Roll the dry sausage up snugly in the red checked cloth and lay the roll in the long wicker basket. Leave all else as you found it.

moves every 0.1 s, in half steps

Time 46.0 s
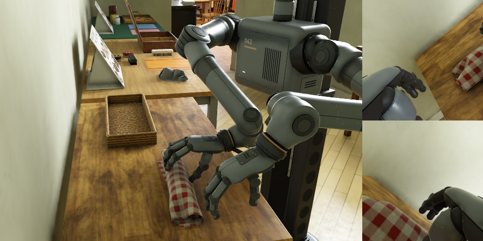C523 R503627458443581489420442484067t517505624i527589625m506589625r484589621e510554530 L529613402500600500598500519074t517499624i528408625m506408625r483408621e636576436

R499520502t500510500i499489500m500488500r501488500e497526503
R495522504t500510500i499489500m500488500r501488500e497526503
R492516500499500502500t500510500i499488500m500488500r501488500e493522506
R494510500t500509500i499495500m500494500r500495500e493520506
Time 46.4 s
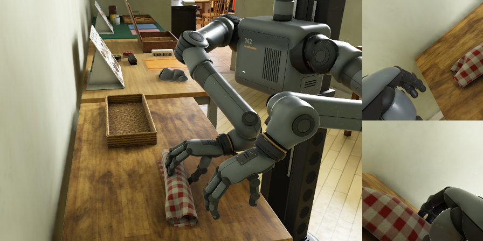C523 R502630458442581489421441484049t517512624i526578625m506577625r485575621e509558531 L529613402500600500598500519074t517499624i528408625m506408625r483408621e636576436

R496510499499500498500t500498500i500499500m500497500r500495500e493514506
R491508498504500484500t500506499i500495499m500497499e486492508
R487504500507500469500t501514498i499490498m500494498r500495499e472474517
R487504500510500457500t501522497i499487498m500492498
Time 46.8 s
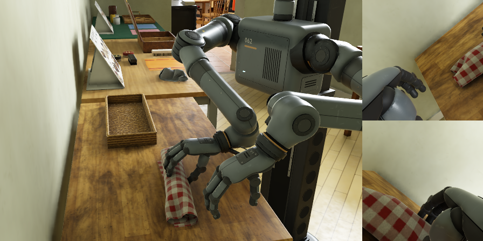C523 R501630458451586490415450483048t517511624i526576625m506575625r485573621e506557533 L529613402500600500598500519074t517499624i528408625m506408625r483408621e636575436

R487506500510500449500
R487508500510500445500t501520497i499488498r500497499
R487512500513500440500t501513499i499491499m500494499
R485518498514500437500t500506500i499493500r500499500
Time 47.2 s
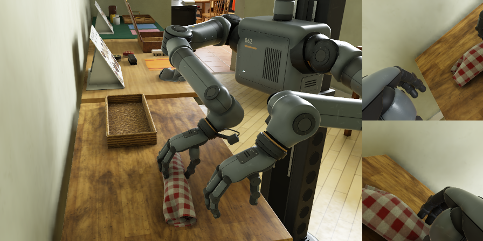C523 R499628457485599497403485481042t517516623i526576625m506575624r485571620e497555541 L530613402500600500598500519074t517499624i528408625m506408625r483408621e636575436

R487522500514500435500t500504500
R492524500514500435500i499493499
R494524500512500436500m500494500
R496522499511500440500t501509499
